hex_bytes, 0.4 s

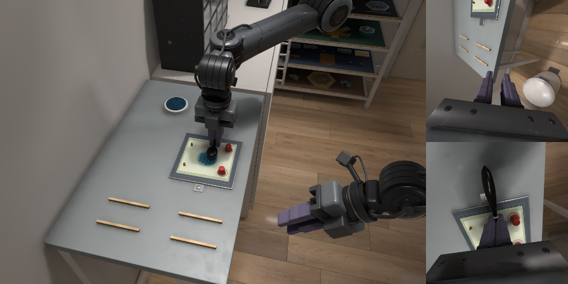R 6 611 591, 0 100 -1, 97 0 -25, 5. L 143 551 315, -71 69 13, 68 72 -13, 20. Base. Camera 641, 0 72 69, 100 0 0

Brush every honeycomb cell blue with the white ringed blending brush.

7F37177F8800800800FFF800800800800800800C98800800800
